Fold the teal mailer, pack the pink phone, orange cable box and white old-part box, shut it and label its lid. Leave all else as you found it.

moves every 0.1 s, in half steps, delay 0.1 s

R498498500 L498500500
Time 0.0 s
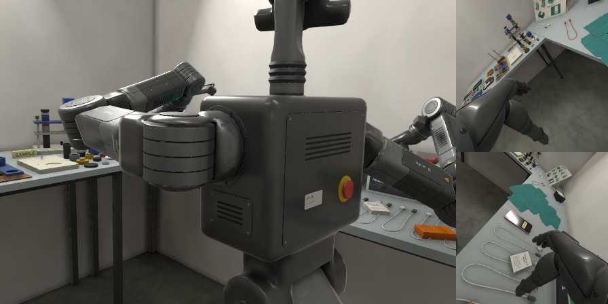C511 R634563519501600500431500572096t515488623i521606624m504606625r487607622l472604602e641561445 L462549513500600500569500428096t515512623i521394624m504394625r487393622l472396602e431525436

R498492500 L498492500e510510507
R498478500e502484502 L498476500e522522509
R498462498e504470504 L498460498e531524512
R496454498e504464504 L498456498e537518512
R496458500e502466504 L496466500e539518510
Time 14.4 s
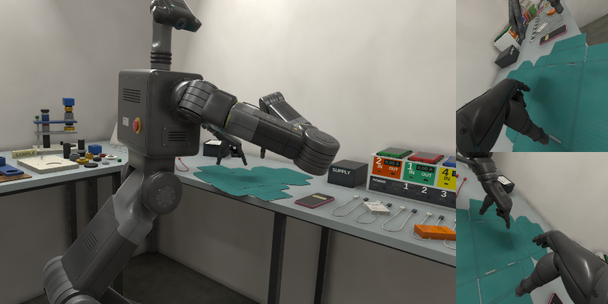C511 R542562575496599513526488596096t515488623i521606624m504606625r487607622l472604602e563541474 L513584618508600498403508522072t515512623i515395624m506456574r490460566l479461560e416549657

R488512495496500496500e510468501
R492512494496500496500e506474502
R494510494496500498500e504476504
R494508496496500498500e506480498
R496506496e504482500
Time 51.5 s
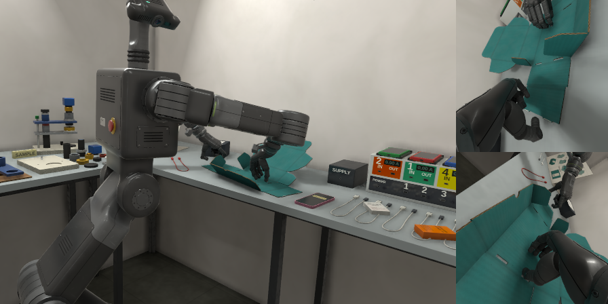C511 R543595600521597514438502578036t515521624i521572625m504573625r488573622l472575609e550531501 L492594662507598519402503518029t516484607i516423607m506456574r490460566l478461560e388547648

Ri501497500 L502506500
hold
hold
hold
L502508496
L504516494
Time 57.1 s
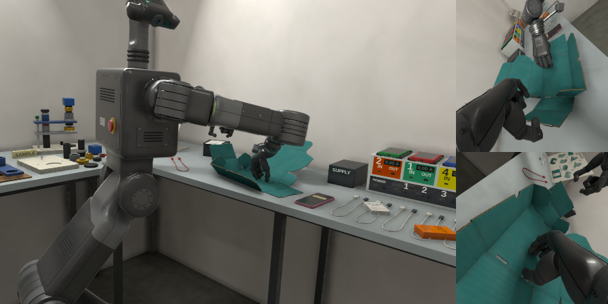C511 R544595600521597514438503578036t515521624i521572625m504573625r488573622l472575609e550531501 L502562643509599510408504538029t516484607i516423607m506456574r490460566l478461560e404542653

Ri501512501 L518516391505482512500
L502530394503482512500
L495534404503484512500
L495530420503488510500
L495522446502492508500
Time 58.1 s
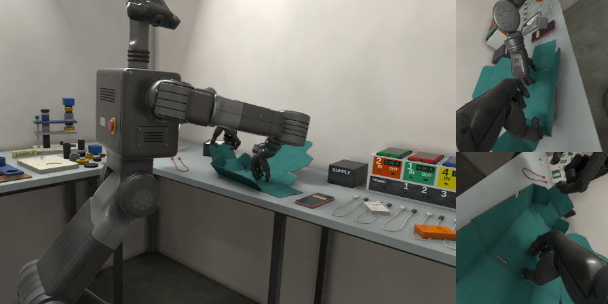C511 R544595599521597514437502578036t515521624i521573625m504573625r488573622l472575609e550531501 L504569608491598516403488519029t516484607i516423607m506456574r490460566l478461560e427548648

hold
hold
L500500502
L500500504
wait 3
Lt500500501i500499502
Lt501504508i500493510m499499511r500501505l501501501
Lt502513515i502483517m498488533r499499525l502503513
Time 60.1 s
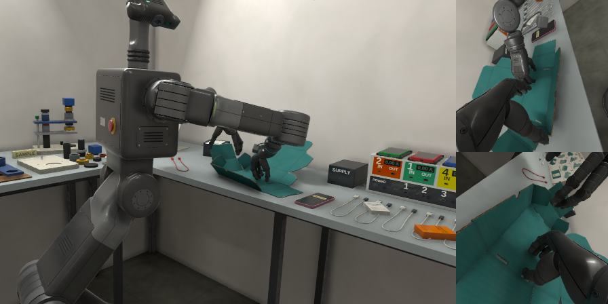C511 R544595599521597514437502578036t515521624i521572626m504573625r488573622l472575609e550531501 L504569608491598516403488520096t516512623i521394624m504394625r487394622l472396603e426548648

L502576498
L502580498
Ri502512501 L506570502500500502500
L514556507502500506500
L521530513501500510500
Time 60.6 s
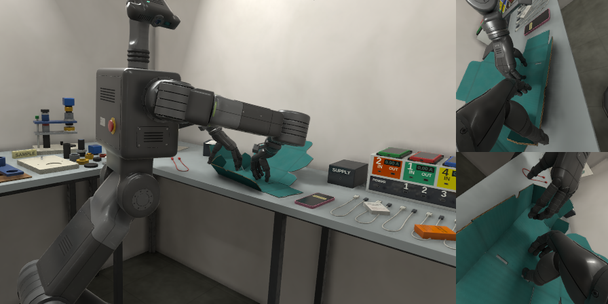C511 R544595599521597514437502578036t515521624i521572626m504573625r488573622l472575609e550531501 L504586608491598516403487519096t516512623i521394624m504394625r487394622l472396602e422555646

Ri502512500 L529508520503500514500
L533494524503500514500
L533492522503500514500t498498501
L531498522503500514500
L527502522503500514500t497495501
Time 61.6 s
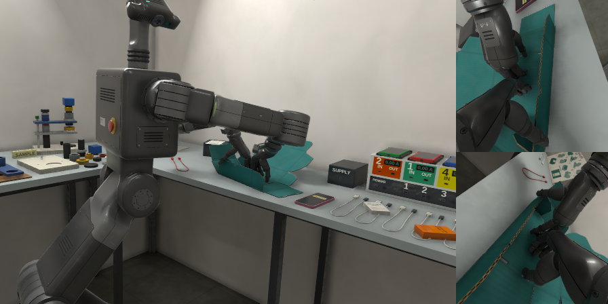C511 R544595599521597513438503579037t515521624i521574625m504573625r488573622l472575609e550531500 L515590615468592521408464518096t515514622i521395624m504395625r487394622l472396602e439552642

R524468437498508498500i500501500 L496522502502500504500m500498500
R524474423500516500500i498492499 Lt499493502m500497500
R518486431502528500500i498490499e510472428 L498520502t499492502i500497499
R511496443502536500500e505474438 Lt499491502i501497499
R509498444502540502500e500488438 Lm500496500
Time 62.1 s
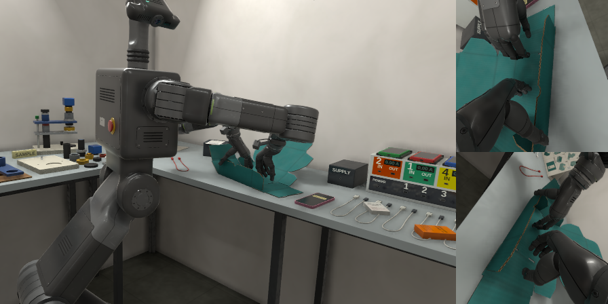C511 R548589585524597510450503587038t515521624i521576626m504573625r488573622l472575609e553525486 L515590615470593521408466518096t515513622i520396625m504396625r487394622l472396602e439553642

R509500446502540502500e496498438
R511502447502540500500e495498444 Lt498495501i501496498m500495500
R511504449502540500500e493506448 Lt498497500
R509502448502540500500 L498520504
R505500448502540502500 Li501498500m500494500
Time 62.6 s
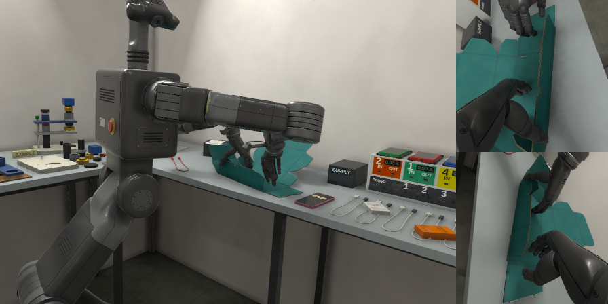C511 R550589570526597503484501599037t515521624i521573626m504573625r488573622l472575609e552524470 L515590615470593521408466518096t515510623i521395624m504395625r487394622l472396602e439553642

R497500448502540502500 Li501500500
R483498453502538500500 Li501501500
R468498458502540500500 Li501503500m500492499
R458496468502540500500 Li500506502
R451494475502540500500 Li500507503m500491499
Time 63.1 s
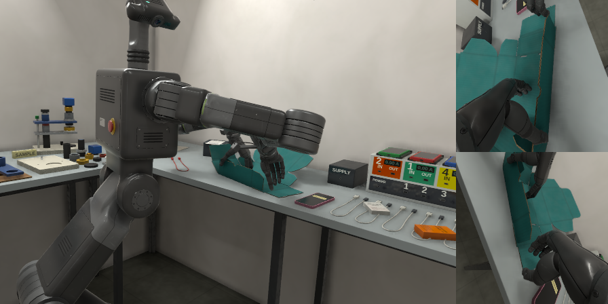C511 R546589556525597497519498598037t515521624i521573626m504573625r488573622l472575609e549528459 L515591615470593521408466518096t516510623i521397624m504397626r487394622l472396602e439553642

R444496491502538502500 Li500509503m499490498
R444498507502538502500e508528567
R450502529500530500500e513526585 Lm500489499
R459508548500518500500 Lm500490499
R471510546 Lt497497501
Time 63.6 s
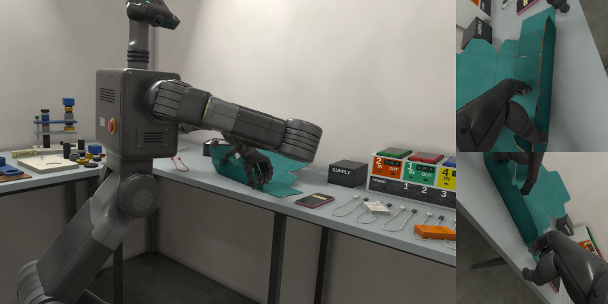C511 R533588554523597491550496586037t515521624i521573626m504573625r488573622l472575609e550535470 L516590615470593521407467518096t516510622i521398625m503395625r487394622l472396602e439553642

R482506531
R493502514 Li500495499m500491499
R500500506500502500500 Li500490498
Li500490498
Li500491497
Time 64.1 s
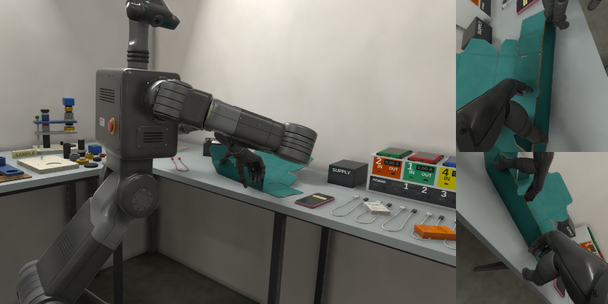C511 R528589561523597491553496585037t515521624i521573626m504573625r488573622l472575609e550539480 L515590615470593521407467518096t515511623i521402626m504394625r487394622l472396602e439553642

Li501493497
Li500497499
Li500497499
R504502504 Li500498499m501492499
R506504506 Lt498497500
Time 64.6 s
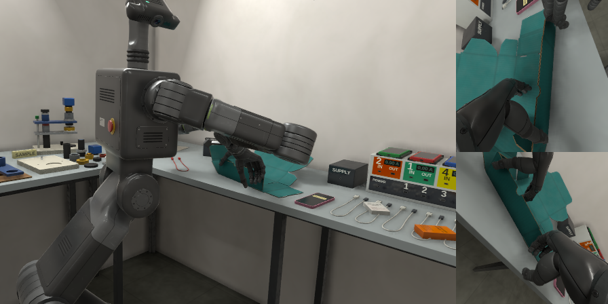C511 R528589561523597491554496584037t515521624i521573626m504573625r488573622l472575609e550539480 L515590615470593521407467518096t515511623i521394624m504393625r487394622l472396602e439553642

hold
hold
Lt498497501m501492500
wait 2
Li500500501
hold
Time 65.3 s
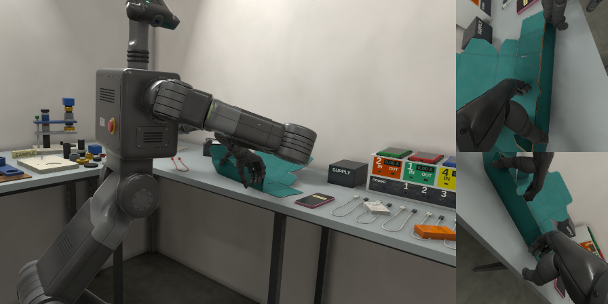C511 R528589562523597491554496584037t515521624i521573626m504573625r488573622l472575609e550539481 L515590615470593521407467518096t516511623i521394624m504394625r487394622l472396602e439553642

Lt497496500
hold
hold
Lm500492499
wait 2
R506500504498498502500
R522502509498490502500
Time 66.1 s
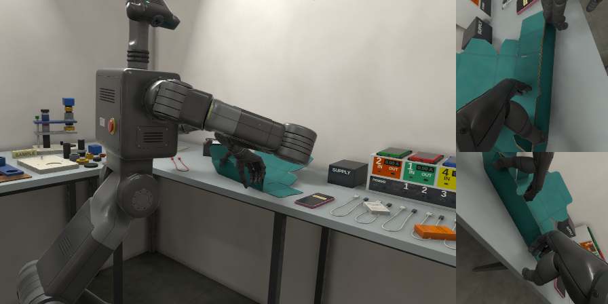C511 R528589562523597491554496584037t515521624i521573626m504573625r488573622l472575609e550539481 L515591615471593521407467518096t515509622i521396625m504394625r487394622l472396602e439553642

R537502514496482504500
R545502515494474506500 Lm500491500
R545500517494466508500
R545502519492462508500
R541502520490462507500e506466492
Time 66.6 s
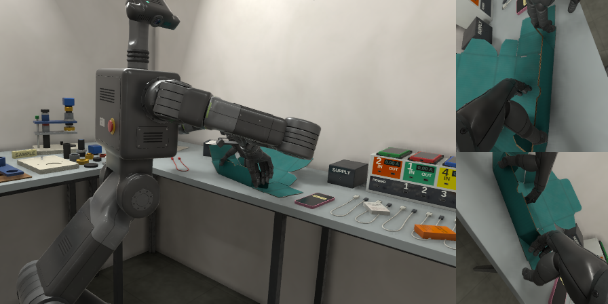C511 R537590565521597490534502594036t515521624i521573626m504572625r488573622l472575609e551534475 L515590615471593521407467518096t515509622i521396625m504394625r487394622l472396602e439553642

R535500526488462505500 Lm501491499
R532498534488464503500 Lt498499500
R526498540488464503500 Lm501490499
R519498545488462501500
R507496548492464502500
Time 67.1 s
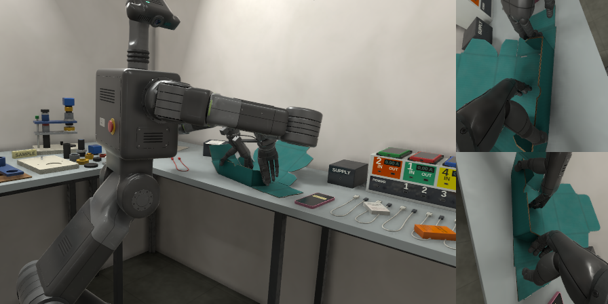C511 R545590572520597487501513599036t515521624i521572626m504573625r488573622l472575609e553527478 L515590615471593521407467518096t515509622i521396625m504394626r487394622l472396602e439553642

R495494552494466502500
R481494551496468504500
R467494546498470504500
R454496533498472506500i501501500e496498540
R449498521498474506500e496496530 Lm501489498
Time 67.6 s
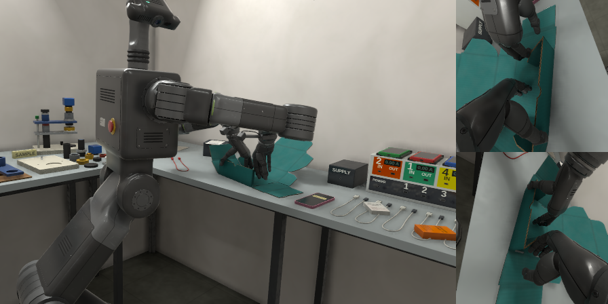C511 R541588584522597489472517594036t515521624i521572626m504573625r488573622l472575609e553526491 L516590615471593521407467518096t516509622i521396625m504394626r487394622l472396602e439553642

R453500511498478504500i501502499
R464502504498484502500 Lm500489498
R502500500500502500500
R536500498502516498500i500502500
R557502489502526496500i500501501
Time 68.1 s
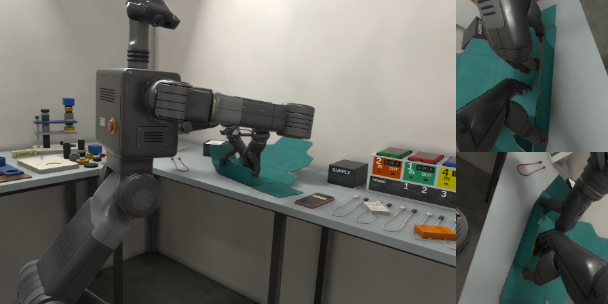C511 R534588586521597490460517590036t515521624i521572625m504573625r488573622l472575609e552525495 L515591615471593521407467518096t516510622i521396625m504394625r487394622l472396602e439553642

R557504477502528496500 Lt497498500m500489499
R548506465500528494500
R535506456500528494500i500499500
R519506453504530496500i500499500
R509504454506528498500e501498450
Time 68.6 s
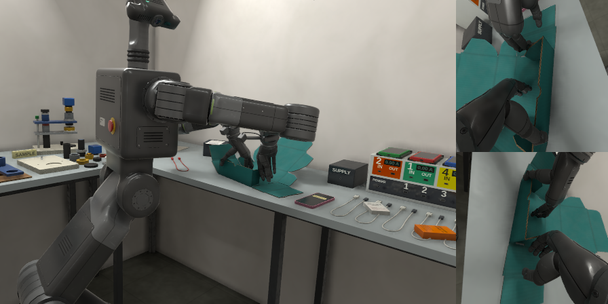C511 R546589579522597487484517597037t515521624i521574625m504573625r488573622l472575609e553525487 L515591615470593521407467518096t516509622i521396625m504394625r487394622l472396602e439553642

R527494451504520500500
R557488449504512502500
R586488465511502511500
R601494492519496519500
R609498526525496521500
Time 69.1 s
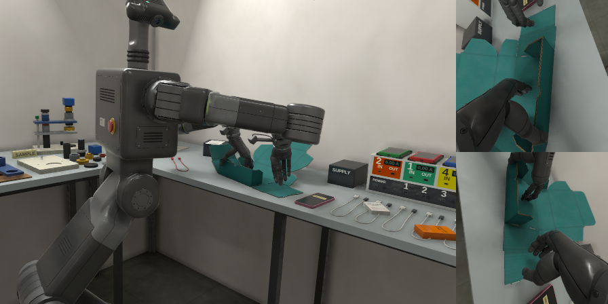C511 R559588566516598492498509600037t515521624i521573625m504573625r488573622l472575609e552524472 L515591615470593521407467518096t515509622i521396625m504394625r487394622l472396602e439553642

R603506552525496521500
R595510563525494521500
R589510563523494521500 Lm501488499
R564512572521496519500
R535516584519496515500
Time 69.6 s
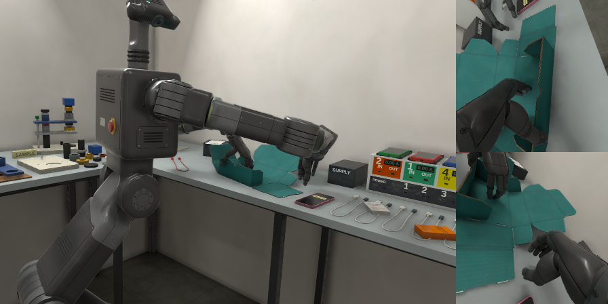C511 R581589578498599511494488599037t515521624i521573625m504573625r488573622l472575609e551534482 L515591615471593521407467518096t515509622i521396625m504394625r487394622l472396602e439553642

R508516573512498509500e485518581
R492508544
R493502518
R498500506 Lm500487498
hold
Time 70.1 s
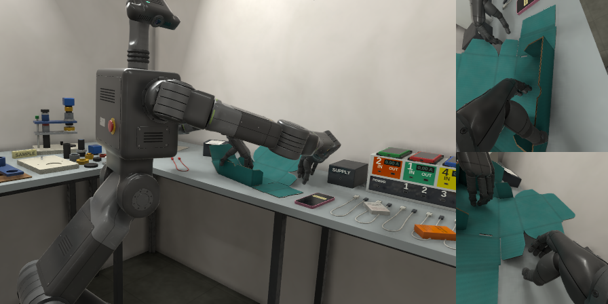C511 R584591593490597520494479598036t515521624i521573625m504572625r488573622l472575609e549538498 L515590615471593521407467518096t516509622i521396625m504394626r487394622l472396602e439553642

R500500502 Lm500487498
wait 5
R500502502
hold
hold
Rm500501500 Lm500486497
hold
hold
Lm499486498
Rm500501499
hold
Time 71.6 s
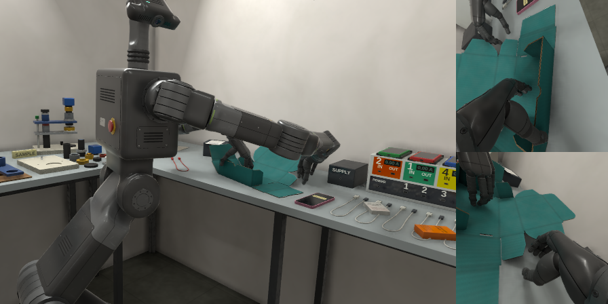C511 R583592593490597520494479598037t515521624i521573625m504573625r488573622l472575609e549539498 L515590615470593521407467518096t516509622i521396625m504394625r487394622l472396602e439553642

hold
Lm500486498
Rm500501501
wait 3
R489500483496502492500
R474502464493504484500
R458502460489506475500
R448498471485506473500e515448445
R442486491481504477500i501498500 Lm500485497
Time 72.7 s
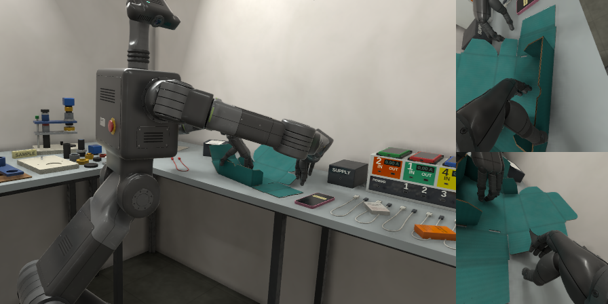C511 R579591587502599516495484599037t515521624i520574626m504573625r488573622l472575609e551535487 L515590615471593521407467518096t516509622i521396625m504394625r487394622l472396602e439553642

R439478509479502481500
R442478527477502481500
R450472537479502481500
R455478546481504483500i501501500
R459486552481508485500
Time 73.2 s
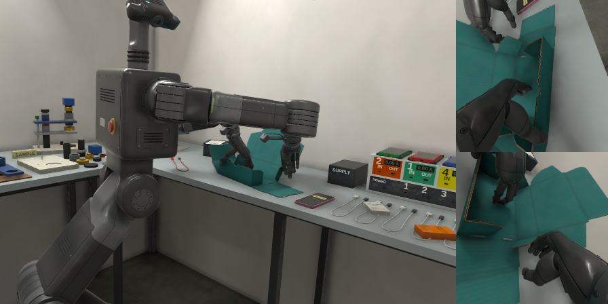C511 R568586587519598502497499600036t515521624i521571625m504573625r488573622l472575609e553522489 L515590615471593521407467518096t515509622i521396625m504394625r487394622l472396602e439553642

R467496556485510489500i501502500
R475506561486512491500
R483520561484512491500i499501500m500501500
R489528557485512489500i499500500e469500590 Lm501485497
R496528544486510491500
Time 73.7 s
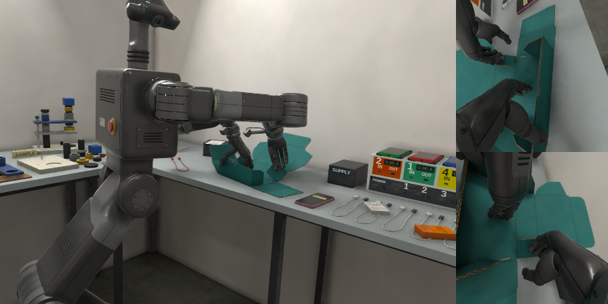C511 R559585601530594484507514599036t515521624i522573625m504572625r488573622l472575609e549519509 L515590615470593521407467518096t515508622i521396625m504393625r487394622l472396602e439553642

R500520528492508496500
R502498496502500502500m500501501 Lm501486498
R504474466512490507500 Lm500486498
R513466447516486509500
R517474443514486509500
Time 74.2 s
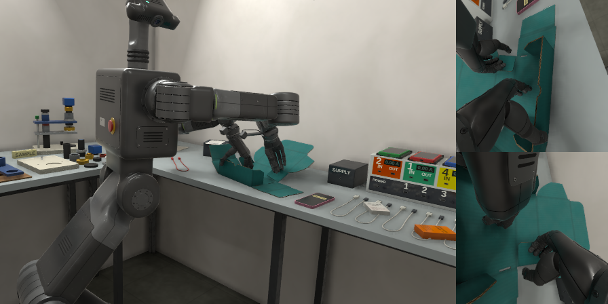C511 R558587606532593479511518598036t515521624i521572625m504573625r488573622l472575609e548519514 L515590615471593521407467518096t516508622i521396625m505393625r487394622l472396602e439553642

R523488443512488509500
R529498448511488511500
R533508456511492511500e510510432
R534510466511494513500e505510446
R527500478507488512500
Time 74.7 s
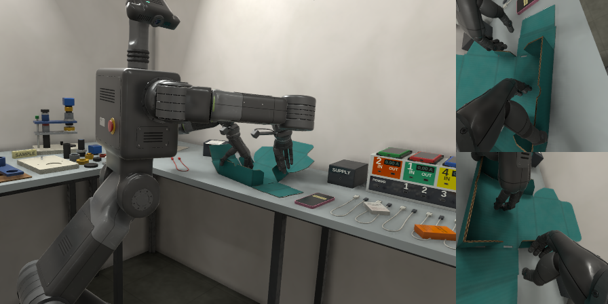C511 R564583591525597496498505600036t515521624i521572625m504573626r488573622l472575609e553520493 L515590615471593521407467518096t515508622i521396625m504393625r487394622l472396602e439553642

R521484487503480510500
R510462497498472508500
R502452504494466508500
R491458522492462506500
R480474535492460506500
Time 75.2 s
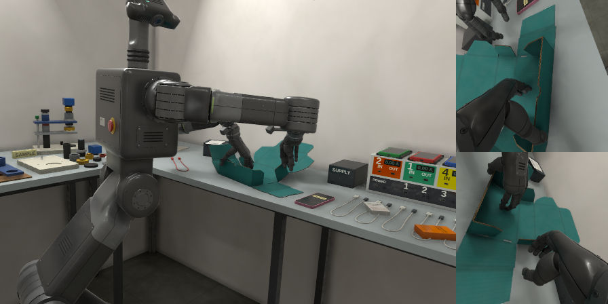C511 R567579587517599501482502598036t515521624i521572625m504573626r488573622l472575609e553520489 L515590615471593521407467518096t515508622i521396625m504393625r487394622l472396602e438553642

R473490545492462506500 Lm500486497
R473500547494464508500
R478504541494470506500
R484504531496476504500
R491502520498484502500
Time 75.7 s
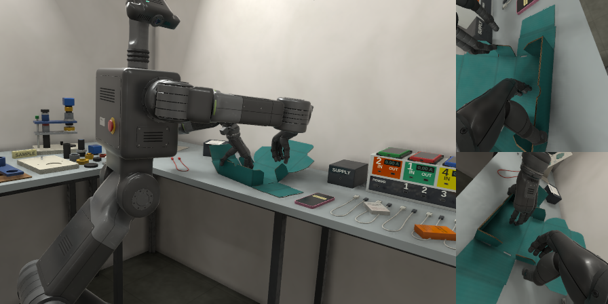C511 R561574597511599499448506585036t515521624i521572625m504573626r488573622l472575609e550522505 L515590615471593521407467518096t515508622i521396625m504393625r487394622l472396602e439553642

R497502510498492502500
Lm500487498
hold
hold
hold
hold
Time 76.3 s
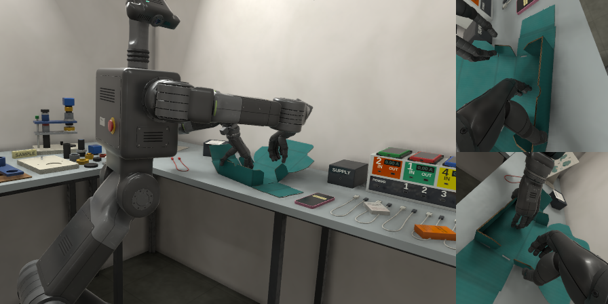C511 R559575600510600498442507581036t515521624i521572625m504573626r488573622l472575609e549522510 L515590615471593521407467518096t515508622i521396625m504393625r487394622l472396602e439553642

hold
hold
hold
hold
Lm501487498
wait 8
R502504500i500499500m500498499r500499500l500499500 Lm500487499
R504520502t500505500i500495500m500494499r500495500l500494500
R504538502e498512502
R504548502i500495500m500495500r500495500l500495500 Lm500487498
R504546502t500504500i500495500m500496500r500495500l500495500
R502538502t500504500i500495500m500496500r500495500l500495500
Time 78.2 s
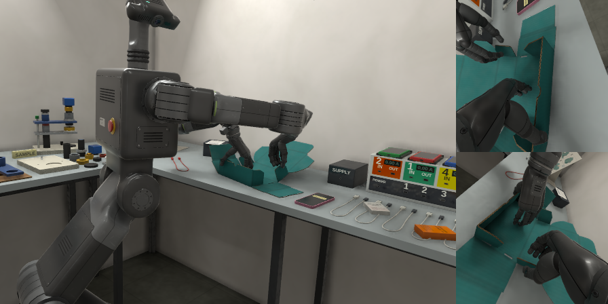C511 R560580600510600498442507581028t515525624i521568625m504568625r488569622l472570609e548525511 L515590615471593521407467518096t515508622i521396625m504394626r487394622l472396602e439553642

R502528502t500504500i500495500m500495500r500495500l500495500
R502514502t500504500i500495500m500496500r500495500l500495500
R502506502t499504500i500495500m500496500r500495500l500495500 Lm500487497
Rt499504500i500495500m500495500r500495500l500495500
Rt500505500i500494500r500495500l500495500
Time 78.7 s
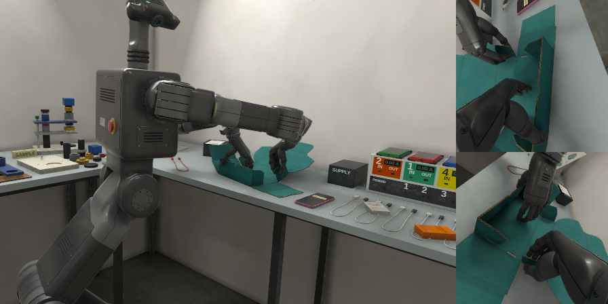C511 R560587600510600498442507581014t515531624i521560626m504561625r488560622l472561609e547528512 L515590615471593521407467518096t515508622i521396625m504394626r487394622l472396602e439553642

Rt500505500i500494500m500495500r500495500l500495500
Rt500505500i500494500m500495500r500494500l500495500
Rt500505500m500495500
Rt500501499i500498499m501500500r500496500l501497500
Rt501514495i499492497m500498499r500497499l501496500
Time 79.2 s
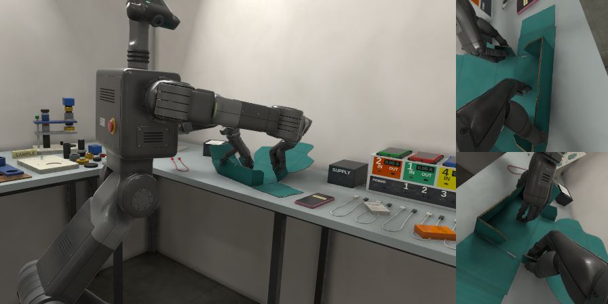C511 R560587600510600498442507581001t515537625i521552626m504553625r487553622l472554609e547528512 L515590615471593521407467518096t515508622i521396625m504393625r487394622l472396602e439553642

Rt503526488i499486494m500495497r501495498
Rt505534482i498482491m500492495r501494497
Rt505533483m501493496
R502500500500500498500i497481491m501493496l500498499
R494500494505500488500
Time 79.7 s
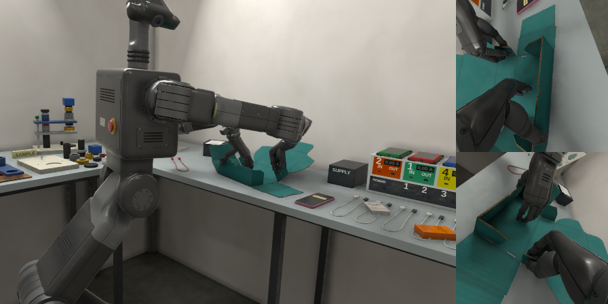C511 R560587600510600499442507581000t515539624i523551625m504552624r487552622l473551609e547528512 L515590615471593521407467518096t515508622i521396625m504393625r487394622l472396602e439553642

R485502485511498475500
R479506481516498467500r501494497l501499500
R475510479518498465500e517482439
R475516481518496465500e513482449
R477520481516496467500
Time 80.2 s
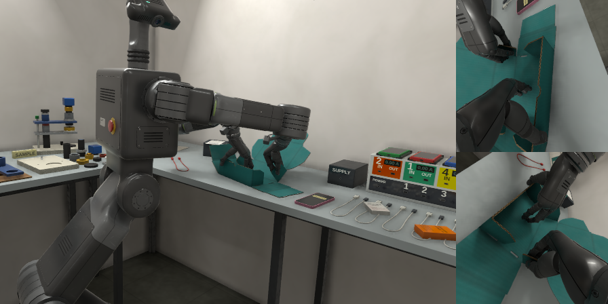C511 R557588598531595509442511581000t515539624i520552626m504552624r487551621l473550609e551526501 L515590615471593521407467518096t515508622i521396625m504393625r487394622l472396602e439553642

R477526481516496467500i499479490m501494497r501497499l500499500
R479530483516496467500
R483534485516494469500
R489536489514494469500
R494532492516494469500 Lm500489499
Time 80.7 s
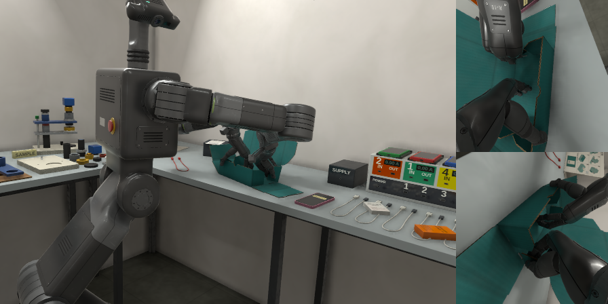C511 R552591595558578526442516580000t516539624i522552626m505551623r488549621l473549609e552527492 L515590615471593521407467518096t515508622i521396625m504393625r487394622l472396602e439553642

R498524496518494469500t503532483m499496499l500499500
R500520496515494475500
R502516498511496481500
R504514500507498488500
R504514500502498494500 Lt499500500m501490499
